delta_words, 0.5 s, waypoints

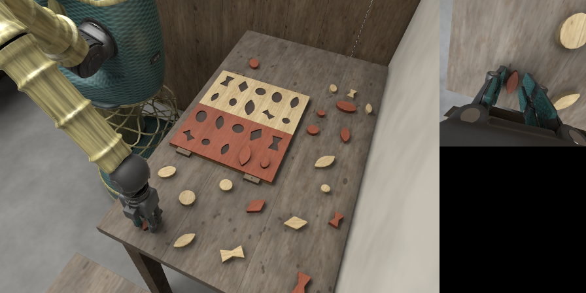R -198 826 403, 0 100 1, 93 0 -38, 36. Base. Camera 852, 0 78 62, 100 0 0

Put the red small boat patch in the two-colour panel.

R right 0 close 36 B500500500
